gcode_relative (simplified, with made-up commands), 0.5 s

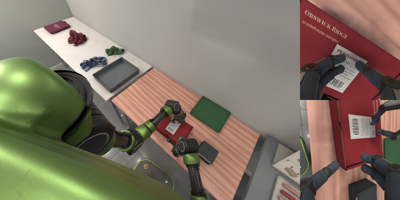R 362 -13 163, 53 15 -84, 85 -11 51, 40, tips 0 -29 146, 12 28 147, -12 28 147. L 525 60 113, 0 0 -100, 34 -94 0, 18, tips 0 18 146, 12 -17 146, -12 -17 146. Base. Camera 92 38 1005, 46 30 -84, 54 -84 0

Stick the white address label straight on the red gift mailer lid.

T1 G91 G1 X0.0 Y0.0 Z0.0 A0.0 B0.0 C0.0 S40.5
T2 G91 G1 X-2.6 Y-1.8 Z-16.1 A0.0 B0.0 C0.0 S17.9
